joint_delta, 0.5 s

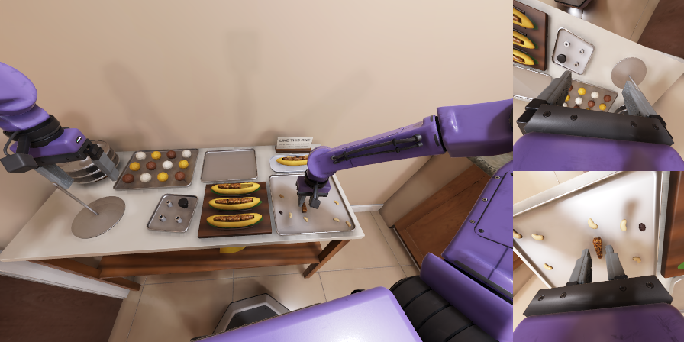R joints 150 37 12 125 -46 -53 72, 413 -265 49, 0 0 -100, 27 96 0, 28. L joints 168 16 0 98 7 -84 27, 480 320 265, 0 0 -100, 0 100 0, 94. Torso joints 677. Base. Camera 127 -18 591, 65 -15 -74, -22 -98 0

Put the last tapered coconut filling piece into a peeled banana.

R470492496496472532498500 L500500500500500500500500 B500500500
